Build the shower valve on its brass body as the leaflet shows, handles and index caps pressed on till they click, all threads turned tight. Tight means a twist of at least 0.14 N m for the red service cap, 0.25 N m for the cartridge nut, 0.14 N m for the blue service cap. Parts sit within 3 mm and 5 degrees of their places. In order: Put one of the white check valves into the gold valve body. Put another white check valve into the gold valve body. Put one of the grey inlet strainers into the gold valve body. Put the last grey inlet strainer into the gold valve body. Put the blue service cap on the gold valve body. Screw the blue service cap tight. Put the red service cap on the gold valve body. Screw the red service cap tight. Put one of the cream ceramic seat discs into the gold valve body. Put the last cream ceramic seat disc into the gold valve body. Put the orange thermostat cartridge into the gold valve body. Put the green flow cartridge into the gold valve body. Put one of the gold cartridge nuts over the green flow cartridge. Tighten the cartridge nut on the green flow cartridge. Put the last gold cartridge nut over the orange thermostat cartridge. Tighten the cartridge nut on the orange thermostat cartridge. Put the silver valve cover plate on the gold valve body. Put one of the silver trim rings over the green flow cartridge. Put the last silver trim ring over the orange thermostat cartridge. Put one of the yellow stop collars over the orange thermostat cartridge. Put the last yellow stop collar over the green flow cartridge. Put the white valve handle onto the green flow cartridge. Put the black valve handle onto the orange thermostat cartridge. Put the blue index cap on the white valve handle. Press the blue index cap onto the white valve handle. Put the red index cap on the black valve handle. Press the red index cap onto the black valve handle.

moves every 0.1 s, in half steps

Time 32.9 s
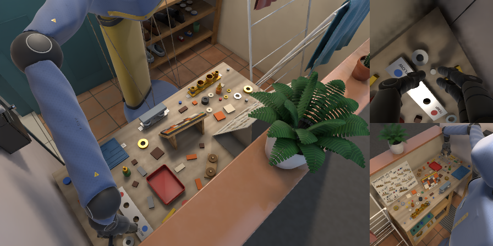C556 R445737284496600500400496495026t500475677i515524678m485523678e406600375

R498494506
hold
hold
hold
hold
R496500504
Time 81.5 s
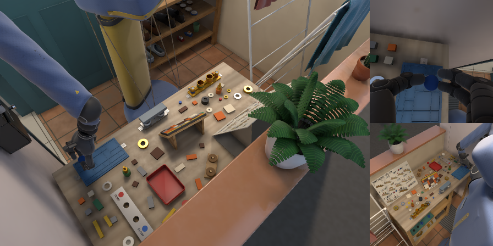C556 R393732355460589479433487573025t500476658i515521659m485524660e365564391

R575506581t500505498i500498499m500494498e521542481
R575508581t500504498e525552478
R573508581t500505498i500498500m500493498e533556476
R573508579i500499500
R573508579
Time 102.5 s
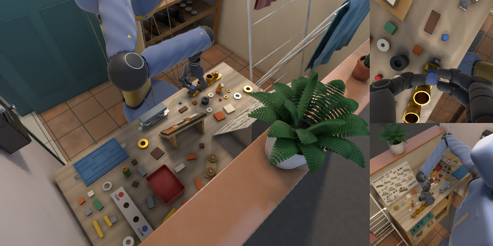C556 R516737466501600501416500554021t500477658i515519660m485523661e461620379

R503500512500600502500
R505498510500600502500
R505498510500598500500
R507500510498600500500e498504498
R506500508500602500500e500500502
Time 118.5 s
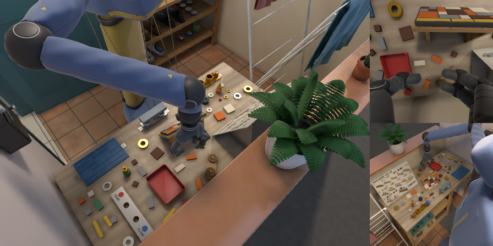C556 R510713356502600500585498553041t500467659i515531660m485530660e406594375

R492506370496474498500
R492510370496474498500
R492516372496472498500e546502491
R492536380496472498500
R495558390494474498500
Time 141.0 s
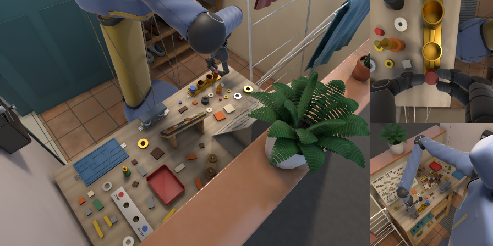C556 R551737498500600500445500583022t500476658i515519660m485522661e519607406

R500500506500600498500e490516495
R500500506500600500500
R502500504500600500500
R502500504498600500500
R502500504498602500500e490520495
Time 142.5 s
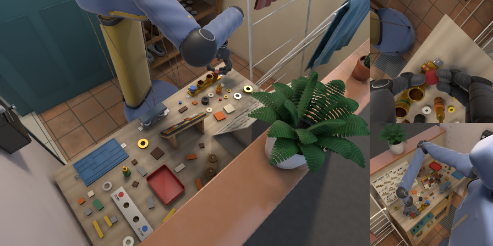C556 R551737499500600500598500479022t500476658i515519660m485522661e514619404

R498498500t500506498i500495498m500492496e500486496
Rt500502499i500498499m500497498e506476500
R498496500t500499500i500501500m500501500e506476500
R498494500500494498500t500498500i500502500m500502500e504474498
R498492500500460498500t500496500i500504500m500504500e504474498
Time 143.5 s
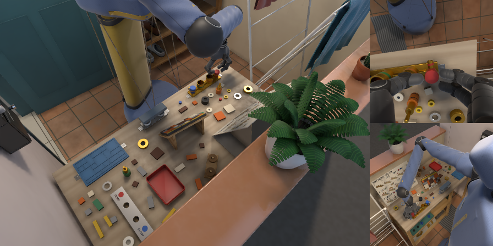C556 R551736499500600500582500557031t500472658i515525660m485526661e518609405

R500496502500402500500i500501500e504480500
R498498502500402500500t500501500
R500496502500400500500
R498498502500402502500e506480502
R500498502500406502500e500494498
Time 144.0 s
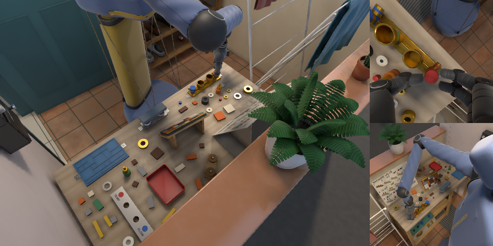C556 R551736499500600500505500600031t500473658i515526660m485526661e520604406

R500496504500408500500
R498498502500406500500
R500496502500404500500
R500498504500402500500e506484504
R500498504500402500500
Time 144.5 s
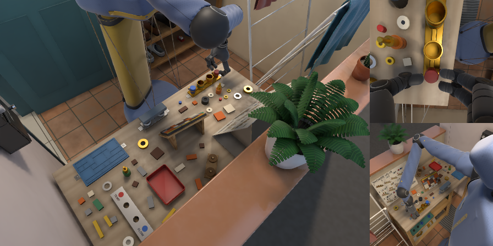C556 R551736499500600500427500568031t500473658i515526660m485526661e522602407

R500498502500402500500e506480504
R498498502500402500500
R498496504500400500500e506478502
R498496502500400500500
R500496502500402500500e506478506
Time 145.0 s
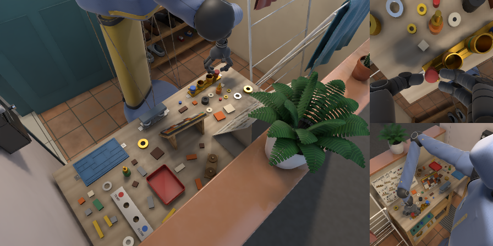C556 R552736499501600500401500483031t500473658i515526660m485526661e525596409

R498498502500404502500
R498498504500402502500
R498498504502400500500e506478504
R498498502502400500500
R498496502500402500500
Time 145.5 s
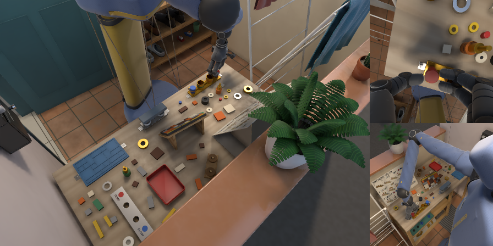C556 R551736499500600500453500412031t500473658i515526660m485526661e527590412

R500496502500402500500e511478511
R500498502500402500500
R498498502500402500500
R498496502500402500500e506478508
R498498502500402502500i500499500m500498499
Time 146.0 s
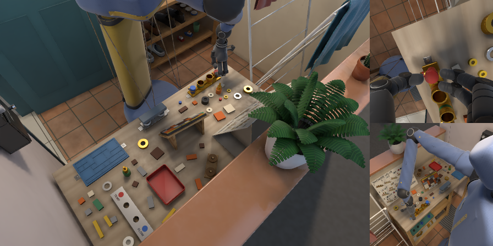C556 R551736499501600500540499408031t500473658i515526660m485526661e531584415

R498500502500426502500t500505500i500495500m500494499
R498502504500466500500e494512492
R498504502i500495500m500495500e485530483
Rt500498500i500495500m500500501e483532479
R498502502500526500500i500495500
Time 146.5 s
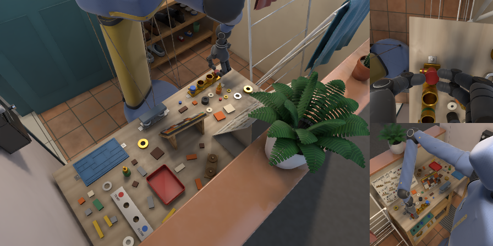C556 R551737499500600500568499426023t500476658i515521660m485522660e530587414

R500500502500564500500t500501499i500498499m500498499
R498502504500590500500t500506497i500496497m500495497
R498498502500600500500t500508496i500494496m500493496
R498498502498600498500t500507497e487524485
R498498502498602498500t500508497i500493496m500491496
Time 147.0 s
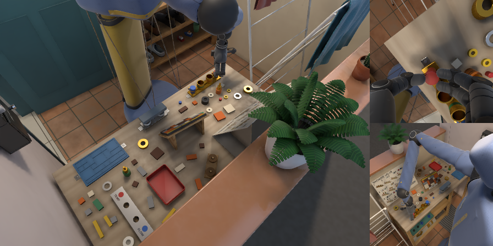C556 R552737499500600500499500400022t500476657i515520660m485522660e527593411

R498498502498600500500i500493497e487522487
R496498502500600500500
R496498504500600500500e487520491
R496498504498600500500
R496498504498600500500
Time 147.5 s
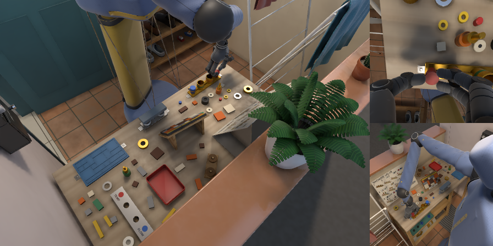C556 R552737499500600500420500440022t500476658i515520660m485522660e524598408

R496498504498598500500
R496500504500600500500e488520493
R496500504500600500500
R496500506498600500500
R498500506498600500500
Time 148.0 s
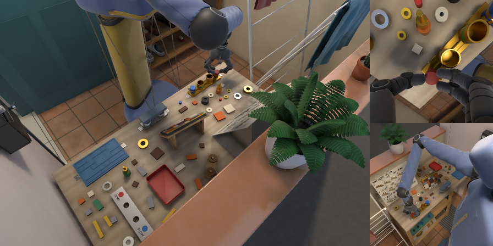C556 R552737498500600500403500525022t500476658i515520660m485522660e521604406

R498500506500600500500e490516493
R498498506500598500500e498502500
R498500506500594500500
R500500506500594500500e492512495
R500500504500596500500
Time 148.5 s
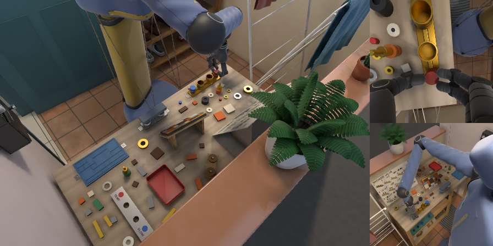C556 R551737498500600500458500591022t500476658i515520660m485522660e519607405

R500500504498598500500
R500500504498600500500e490522495
R500500504500600500500
R500500504500600498500e488516493
R500500504500600498500
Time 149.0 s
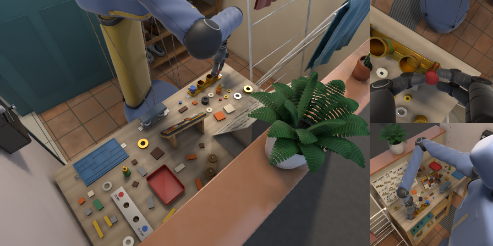C556 R551737499500600500545500589022t500476658i515520660m485522660e517611405

R500500504500600500500
R500500502500602500500e488518495
R500500502498602500500
R500500502498600500500
R500500502500598498500
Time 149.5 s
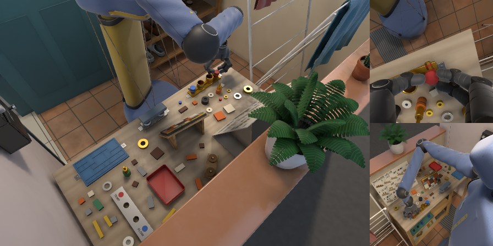C556 R551737499500600500598500519022t500476658i515520660m485522660e515616404

R500500502500588498500e488514495
R498500500500554500500
hold
hold
R498498500t500507497i500494497m500492497e500492498
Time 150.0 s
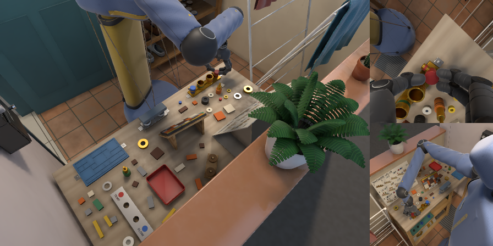C556 R551737499500600500598500478022t500476658i515520660m485522660e514618404

R498496500t500503499i500497499m500497499e504482500
Rt500499500i500501500m500501500e506476500
R498494500498494500500t500498500i500502500m500502500e508474499
R498492500500460500500t500496500i500503500m500504500e506474500
R498492502500424500500i500504500m500504500e504478498
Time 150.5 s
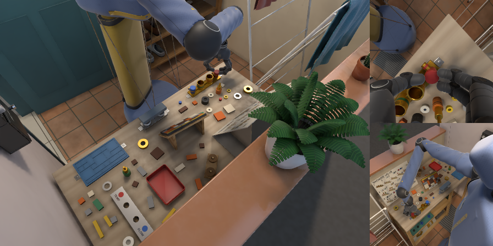C556 R551737499500600500599500490026t500474658i515522661m485523661e517612405

R500494502500406500500i500505500e504482500
R500496504500404500500
R500496504500404500500e504484500
R498498502500404500500
R500498500500404500500e504482502
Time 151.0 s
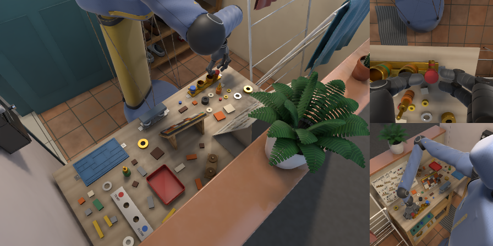C556 R551736499500600500571500570031t500472658i515526661m485526661e519607406

R500498502500404502500
R500496502500406502500
R500496502500408500500e494502494
R500496502500408500500
R498498502500408500500e502488500
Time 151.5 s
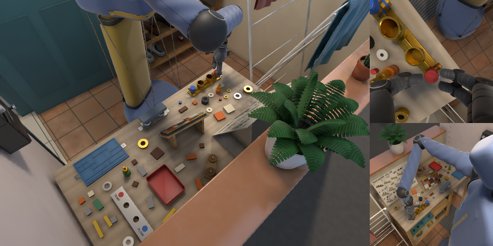C556 R551736499500600500493500600031t500472658i515526661m485526661e520605406

R500500504500416500500t500507500i500493499m500494499
R500504504500450500500i500489499
R498506502i500494500
Rt500499500i500499500m500495500
R498502502500514500500i500500499m500495500
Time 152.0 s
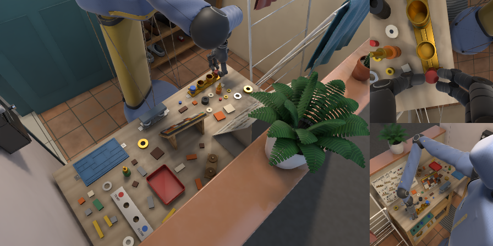C556 R552737499500600500455501589022t500476659i515521661m485520660e521603407

R496502502500550500500t500499500i500498499m500499500
R496500502500582500500t500505498i500495498m500497498e488518493
R498500500500598500500t500510496i500491497m500494496
R498500502500600500500t500512494i500490495m500491495
R498500502500600500500e488520495
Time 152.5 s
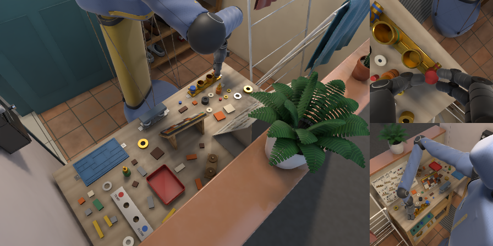C556 R551737499500600500522500598022t500476659i515520660m485520661e519608405

R498500502498598500500t500513494i500488495m500489495
R498500502498598500500
R498500502500600498500e483522491
R498500502500602498500
R498500502500600500500
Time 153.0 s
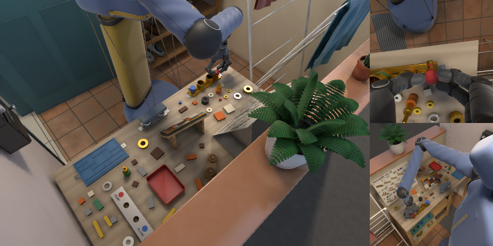C556 R551737499500600500590500544022t500476659i515520660m485520661e517612404

R498500502498590500500e492516497
R498500504498562500500
R498500504500536500500
hold
hold
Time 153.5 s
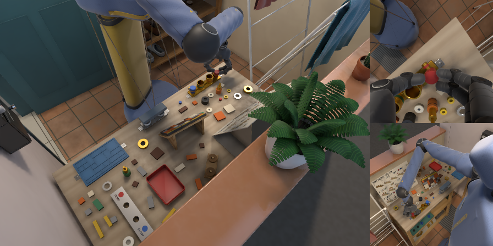C556 R551737499500600500600500496022t500476659i515520660m485520661e516615404

Rt500511494i500490495
R496498502t500505498i500495498m500495498
Rt500499500i500501500m500501500
Rt500498500i500502500m500502500
Rt500496500i500503500m500503500
R498496502t500495500i500504500m500504500
R498486494498498500500i500506500m500506500
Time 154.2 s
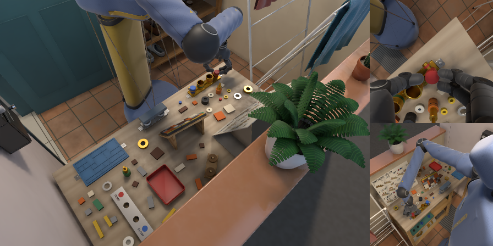C556 R551737499500600500600500496030t500472659i515523661m485524661e515615404

R495476482498490500500t500499500i500504500m500504499
R490476465500464500500t500499500i500504499m500503499
R485482453500436500500e453474461
R484486445500420500500e449470459
R484490445500418500500i500501500e447474461
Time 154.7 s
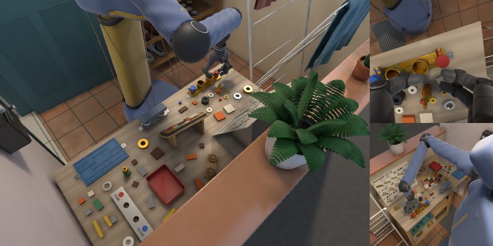C556 R548733487501600500590500543035t500470659i515528660m485528660e508608397

R484492445500418502500e448476463
R484492445500418502500e446476463
R484494445500416500500e444478466
R482498445500416500500e444482468
R484504445500418500500e446486471
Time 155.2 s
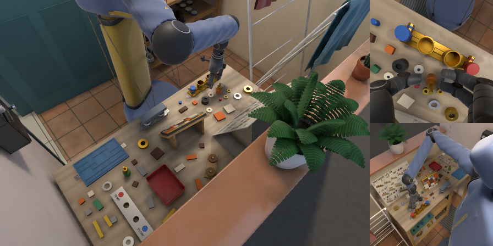C556 R544732472500600500536500593035t500470659i515528660m485528660e494602389

R487512449500420500500e452492477
R487526461500430500500
R490536473500444500500
R495538484500468500500
R498536494
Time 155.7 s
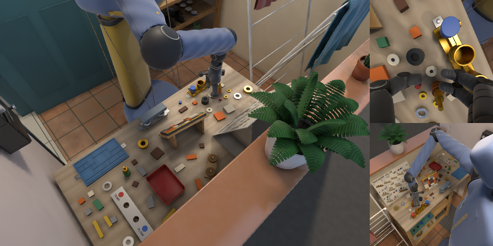C556 R542741463500600500488500599035t500470659i515528660m485528660e486603385

R498526500
R498516500
R498506502
hold
R500498504
hold
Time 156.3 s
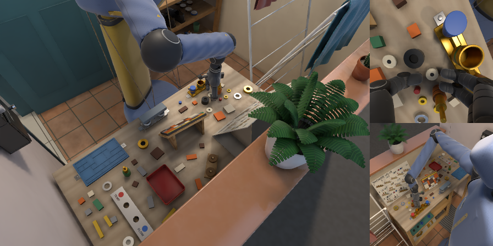C556 R542744463500600500489500599035t500470659i515528660m485528660e486606385

hold
hold
R498504500
R498514498t500505500i500496500m500496500
R498518498498500500500t500513500i500488500m500488500e502508502
R500518502e506504502
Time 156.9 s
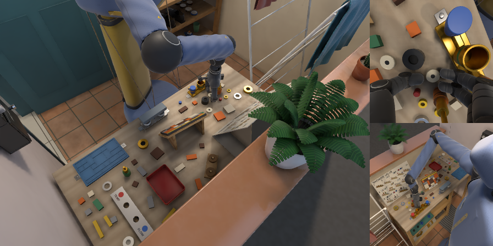C556 R542747462500600500489500599027t500475659i515524660m485524660e487608386

R500512502t500499500i500500499m500500499e502508502
R498512502t500500498i500499499m500499498e496510498
hold
hold
Rt500502500i500497499m500498499
